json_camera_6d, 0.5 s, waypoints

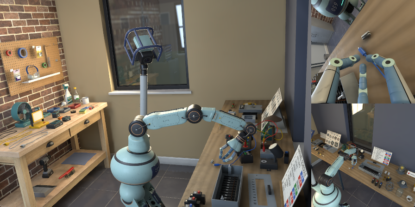R 427 349 1867, -60 77 20, 80 59 14, 17, tips 0 -17 147, 14 8 147, -14 8 146. Base. Camera 908, -10 -96 -26
{"arm": {"position": [0.427, 0.349, 1.867], "rotation": [0.012, -0.242, 0.970, 0.797, 0.589, 0.137], "gripper": 0.017, "thumb": [0.000, -0.017, 0.147], "index": [0.014, 0.008, 0.147], "middle": [-0.014, 0.008, 0.146]}, "base": [0.000, 0.000, 0.000]}

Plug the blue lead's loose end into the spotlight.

{"arm": {"position": [0.405, 0.382, 1.876], "rotation": [0.063, -0.246, 0.967, 0.794, 0.599, 0.101], "gripper": 0.017, "thumb": [0.000, -0.016, 0.147], "index": [0.015, 0.008, 0.147], "middle": [-0.014, 0.009, 0.147]}, "base": [0.000, 0.000, 0.000]}
